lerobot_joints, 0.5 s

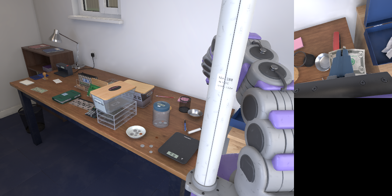R joints -37 22 3 14 -51 11 -105, 743 331 259, 64 -7 -76, -12 -99 -1, 3. Torso joints 174. Base. Camera -409 59 746, 74 51 -45, 57 -82 1
{"j1.pos": -37.3, "j2.pos": 22.4, "j3.pos": 3.1, "j4.pos": 13.7, "j5.pos": -50.7, "j6.pos": 11.3, "j7.pos": -104.8, "grip.pos": 3, "t1.pos": 174.3, "forward.pos": 0.0, "left.pos": 0.0, "turn_left.pos": 0.0}

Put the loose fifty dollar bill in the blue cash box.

{"j1.pos": -37.4, "j2.pos": 22.5, "j3.pos": 3.0, "j4.pos": 13.7, "j5.pos": -50.5, "j6.pos": 11.3, "j7.pos": -104.9, "grip.pos": 6, "t1.pos": 174.3, "forward.pos": 7.8, "left.pos": -95.7, "turn_left.pos": 0.0}
